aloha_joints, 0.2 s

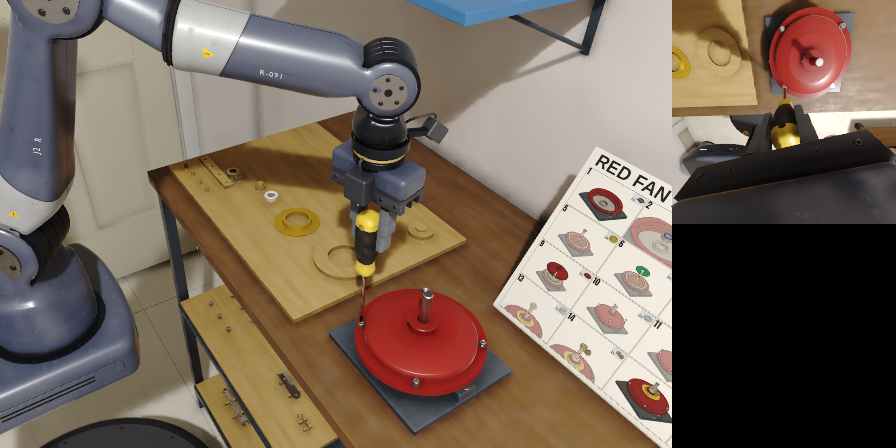R joints 36 29 71 0 80 -50, 448 -276 220, 0 1 -100, 24 -97 -1, 31. Torso joints 498. Base. Camera 52 -738 715, 46 63 -62, 82 -57 3
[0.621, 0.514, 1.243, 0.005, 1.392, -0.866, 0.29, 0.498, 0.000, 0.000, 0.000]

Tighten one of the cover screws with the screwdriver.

[0.618, 0.507, 1.252, 0.005, 1.387, -1.382, 0.20, 0.498, 0.000, 0.000, 0.000]
